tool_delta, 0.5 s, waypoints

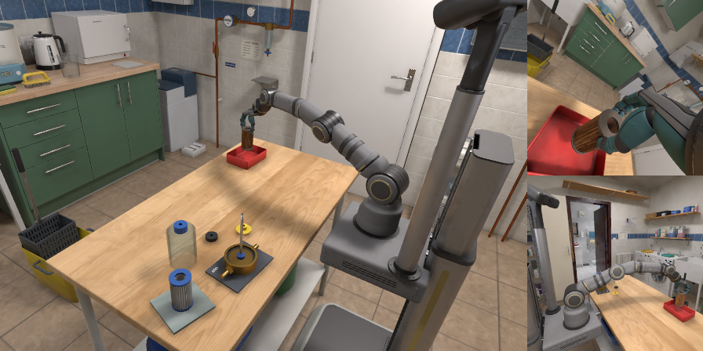R -36 582 1391, -5 100 7, -60 -9 79, 47, tips 12 10 104, 18 69 105, 3 70 105. Base. Camera 1558, 3 50 86, 100 -6 0

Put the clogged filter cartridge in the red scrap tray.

R500500510500500502485t501517498i500489499m500494499 B500500500
